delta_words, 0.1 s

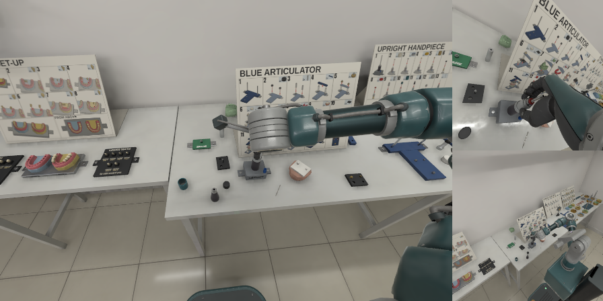R 97 410 351, 0 100 5, 33 -5 94, 16, tips 16 30 123, 24 62 125, 5 60 125, -10 43 56, -22 42 51. Base. Head -6 49. Camera 520, 0 75 66, 100 0 0

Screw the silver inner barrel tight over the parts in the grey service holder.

R right 0 cw 27 tipright 1 close 15t502514496i498492498m501493497r500500500l501499501 B500500500
